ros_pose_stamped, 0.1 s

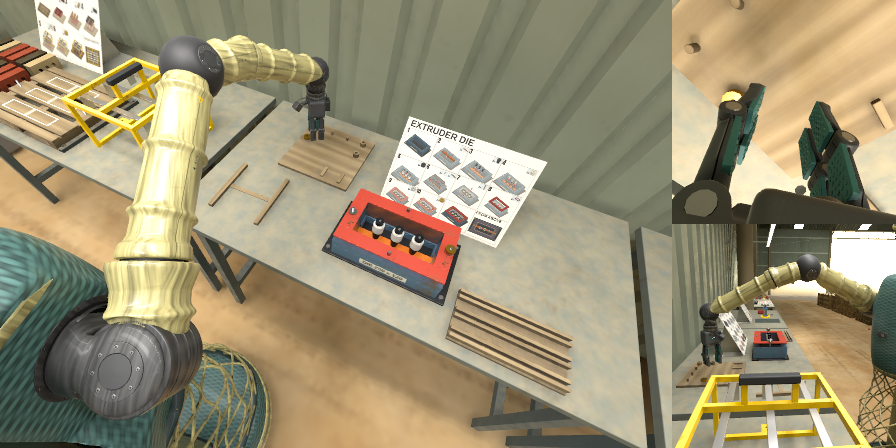R 962 -265 95, 0 -1 -100, -92 -38 1, 46. Base. Camera 28 -498 863, 57 8 -82, 21 -98 5
pose: {position: {x: 0.9621, y: -0.2647, z: 0.0947}, orientation: {x: 0.831, y: -0.556, z: 0.000, w: 0.004}}
gripper: {position: 0.0459}
base: {forward: 0.0000, left: 0.0000, turn_left: 0.000}

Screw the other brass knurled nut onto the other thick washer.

pose: {position: {x: 0.9902, y: -0.2319, z: 0.0854}, orientation: {x: 0.882, y: -0.471, z: 0.003, w: 0.001}}
